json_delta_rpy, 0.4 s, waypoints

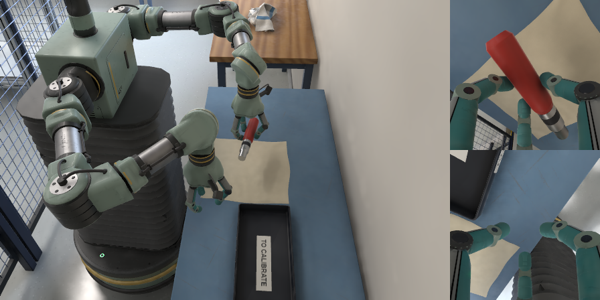R 420 -371 902, 1 0 -100, -100 -2 -1, 43, tips 0 -30 146, 26 15 146, -26 15 146. L 501 -84 882, 0 0 -100, 99 -16 0, 34, tips 0 29 148, 19 -13 145, -19 -12 145. Base. Camera 557 -966 1661, -10 71 -69, 99 12 -2

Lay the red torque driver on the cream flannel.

{"right": {"position": {"x": 0.1, "y": 0.1, "z": 0.0}, "thumb": {"thumb_x": 0.0, "thumb_y": -0.1, "thumb_z": 0.0}, "index": {"index_x": 0.4, "index_y": 0.1, "index_z": 0.1}, "middle": {"middle_x": -0.4, "middle_y": 0.1, "middle_z": 0.1}}, "left": {"position": {"x": -36.6, "y": -57.0, "z": -30.9}, "rotation": {"roll": 0.0, "pitch": 0.1, "yaw": 9.6}, "grip": 0.13, "thumb": {"thumb_x": 0.0, "thumb_y": -19.5, "thumb_z": -7.9}, "index": {"index_x": -4.2, "index_y": 12.5, "index_z": -4.0}, "middle": {"middle_x": 5.1, "middle_y": 13.5, "middle_z": -4.9}}, "base": {"forward": 0.1, "left": -0.2, "turn_left": 0.0}}
